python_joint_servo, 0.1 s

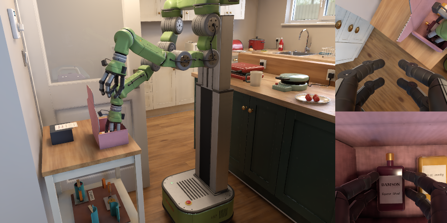R joints -32 30 26 20 12 -74 145, 601 82 827, 26 0 -97, 0 -100 0, 38, tips 19 -27 145, 18 27 145, -18 33 147, -18 -35 147. L joints 6 -3 82 40 41 -121 68, 620 260 1111, 37 5 -93, -77 -54 -34, 21, tips 19 19 146, 18 -19 147, -18 -19 147, -18 19 147. Torso joints 802. Base. Camera 836 1347 1394, -39 -86 -33, -91 42 -3
right.servo_j([-0.550, 0.531, 0.452, 0.341, 0.209, -1.294, 2.539])
right.gripper.move(0.038)
right.move_thumb(0.019, -0.027, 0.145)
right.move_index(0.018, 0.027, 0.145)
right.move_middle(-0.018, 0.033, 0.147)
right.move_ring(-0.018, -0.035, 0.147)
left.servo_j([0.112, -0.046, 1.435, 0.701, 0.716, -2.106, 1.186])
left.gripper.move(0.021)
left.move_thumb(0.019, 0.019, 0.146)
left.move_index(0.018, -0.019, 0.147)
left.move_middle(-0.018, -0.019, 0.147)
left.move_ring(-0.018, 0.019, 0.147)
torso.move(0.802)
base.move(0.000, 0.000, 0.000)

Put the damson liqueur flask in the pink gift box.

right.servo_j([-0.549, 0.536, 0.443, 0.338, 0.210, -1.288, 2.535])
right.gripper.move(0.059)
right.move_thumb(0.019, -0.040, 0.147)
right.move_index(0.018, 0.041, 0.147)
right.move_middle(-0.018, 0.040, 0.147)
right.move_ring(-0.018, -0.040, 0.147)
left.servo_j([0.112, -0.042, 1.433, 0.698, 0.716, -2.106, 1.186])
left.gripper.move(0.022)
